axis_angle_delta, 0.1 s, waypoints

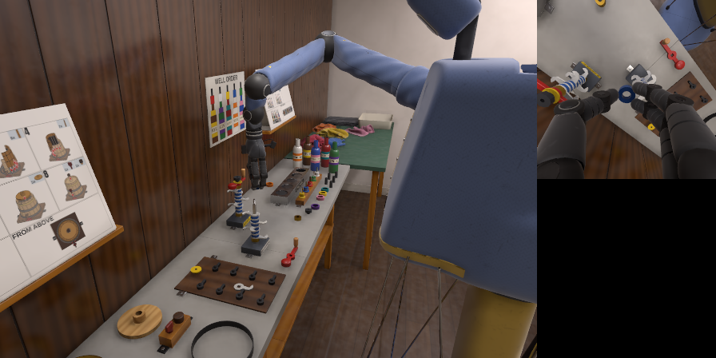R 678 -48 247, 0 -1 -100, -77 64 0, 21, tips 0 -24 177, 15 19 178, -15 19 178. Base. Camera 10 971 736, 48 -80 -36, -86 -51 -1

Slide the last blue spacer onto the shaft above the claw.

position: -0.6 6.0 -0.1; rotation: 0.81 0.57 0.09 1.1; gripper: 0.5; thumb: 0.0 0.3 -0.1; index: 0.0 -0.3 -0.1; middle: 0.0 -0.2 -0.1
base: 0.0 0.0 0.1
